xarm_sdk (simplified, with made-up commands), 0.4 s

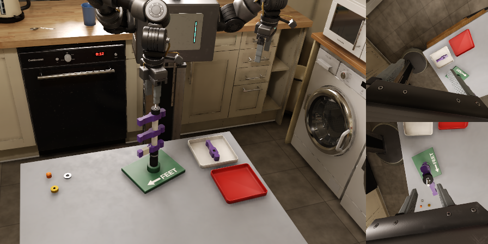R 548 -170 355, 0 0 -100, 95 31 0, 50. L 400 280 428, 0 0 -100, 78 -63 0, 110. Camera 1638 -355 1050, -78 22 -58, 22 97 7
right.set_servo_cartesian([547.7, -170.4, 355.2, 180.0, 0.3, 108.0])
right.set_gripper_position(383)
left.set_servo_cartesian([400.2, 280.1, 427.8, 179.9, 0.1, 51.2])
left.set_gripper_position(850)

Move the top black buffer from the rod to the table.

right.set_servo_cartesian([549.1, -157.6, 345.6, 179.8, -0.1, 109.8])
left.set_servo_cartesian([401.1, 278.9, 427.7, 180.0, 0.1, 51.2])
